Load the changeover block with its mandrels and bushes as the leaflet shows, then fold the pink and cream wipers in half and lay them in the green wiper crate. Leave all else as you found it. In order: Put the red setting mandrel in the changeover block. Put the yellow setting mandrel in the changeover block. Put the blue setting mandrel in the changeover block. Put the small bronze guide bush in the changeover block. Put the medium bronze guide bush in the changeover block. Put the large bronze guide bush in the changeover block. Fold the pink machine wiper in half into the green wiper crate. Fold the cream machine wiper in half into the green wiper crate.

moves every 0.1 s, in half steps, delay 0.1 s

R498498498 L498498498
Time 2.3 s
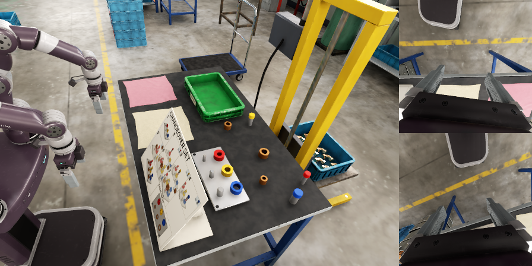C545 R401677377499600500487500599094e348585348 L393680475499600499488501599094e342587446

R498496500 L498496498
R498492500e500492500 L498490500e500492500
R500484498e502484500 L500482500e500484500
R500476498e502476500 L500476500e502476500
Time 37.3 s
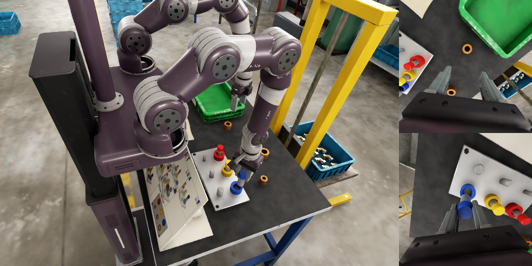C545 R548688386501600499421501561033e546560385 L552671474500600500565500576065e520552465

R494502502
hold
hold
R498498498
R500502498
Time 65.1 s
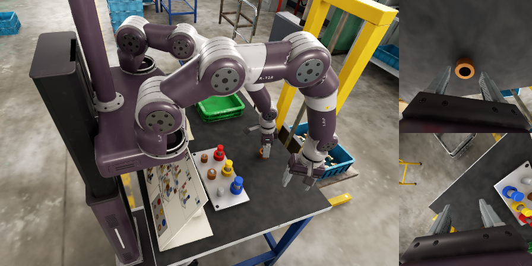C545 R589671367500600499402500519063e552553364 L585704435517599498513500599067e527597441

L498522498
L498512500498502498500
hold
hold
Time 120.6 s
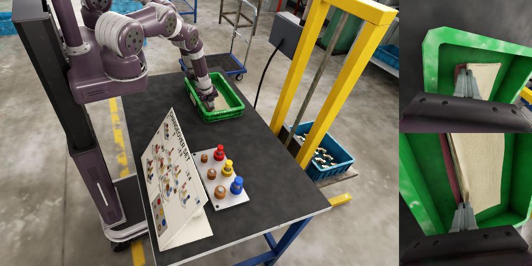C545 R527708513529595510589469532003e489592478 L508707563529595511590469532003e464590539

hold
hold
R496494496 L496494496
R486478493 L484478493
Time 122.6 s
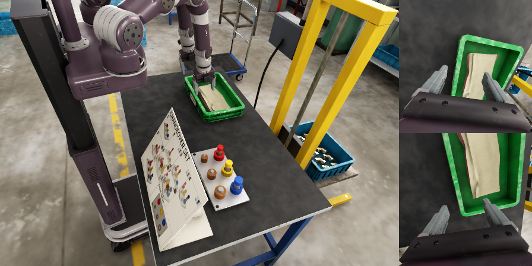C545 R512675506507599509594490533081e493552481 L494675556510599505593489534081e472550544

R455462472488500509500 L451462476495500514500e482466489
R477474485 L477474487498500508500
L494490496
hold
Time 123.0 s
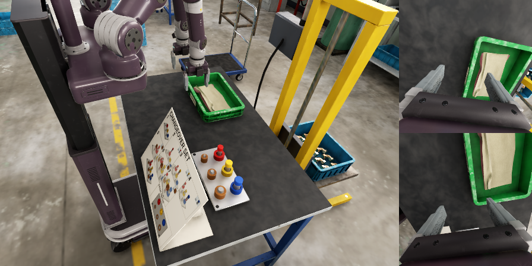C545 R503667501501600501594499534094e488543479 L484666552501600500594499534094e469541542

hold
hold
hold
hold
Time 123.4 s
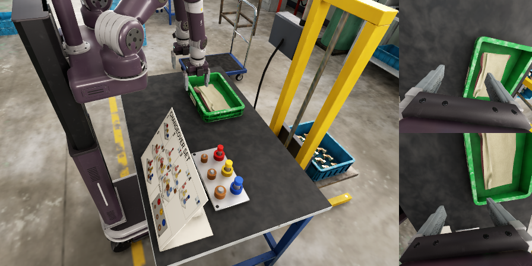C545 R503667501500600500594500534094e488543479 L485667552500600500594500534094e469541542

hold
hold
hold
hold
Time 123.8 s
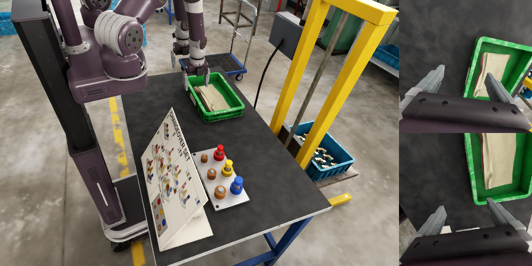C545 R503667501501600500594499534094e488543479 L485666552500600500594500534094e469541542

hold
hold
hold
hold
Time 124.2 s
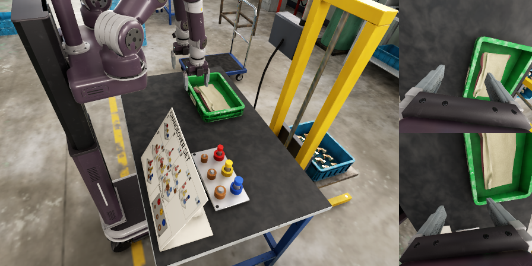C545 R503667501501600500594499534094e488543479 L485666552500600500594500534094e469541542

hold
hold
hold
hold
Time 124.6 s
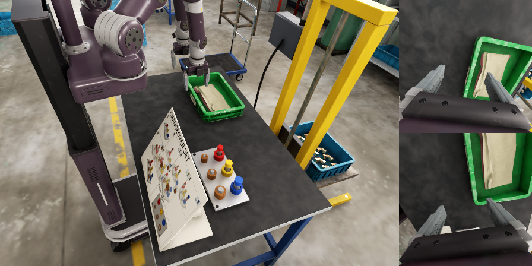C545 R503667501501600500594499534094e488543479 L485666552500600500594500534094e469541542

done
